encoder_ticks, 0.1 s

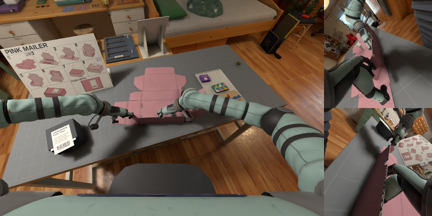R joints 49 35 -70 88 89 -50 -17, 413 -26 15, 0 0 -100, 13 99 0, 48, tips 12 9 104, 18 70 105, 3 70 105. L joints 51 67 -81 108 92 -31 -17, 383 189 48, 0 -1 -100, -35 94 -1, 32, tips 13 -9 91, 13 -69 91, 5 -37 62. Torso joints 349. Base. Head 0 55. Camera 79 1 626, 55 0 -84, 0 -100 0
2608,2445,1257,3049,3058,1476,1856,48,12,9,104,18,70,105,3,70,105,2632,2812,1125,3282,3098,1695,1856,32,13,-9,91,13,-69,91,5,-37,62,349,0,0,2048,2049,2673

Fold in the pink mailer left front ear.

2603,2438,1252,3036,3055,1477,1850,53,15,7,105,19,71,105,3,73,106,2643,2774,1132,3269,2965,1682,2054,32,13,-9,92,13,-70,92,6,-37,63,348,0,0,2048,2049,2673
